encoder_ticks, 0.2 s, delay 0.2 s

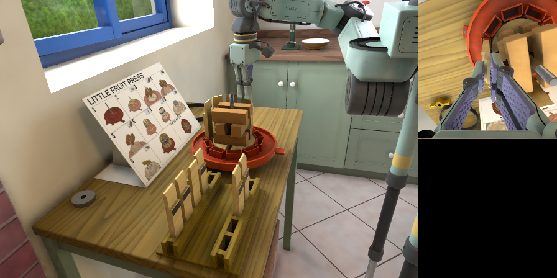R joints 87 105 -65 126 -63 100 -118, 550 -116 967, 0 0 -100, 30 95 0, 7. Torso joints 607. Base. Camera 329 721 1259, 35 -82 -46, -93 -36 -7
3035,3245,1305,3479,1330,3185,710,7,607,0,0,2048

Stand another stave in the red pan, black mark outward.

3036,3238,1295,3487,1320,3179,712,23,607,0,0,2048
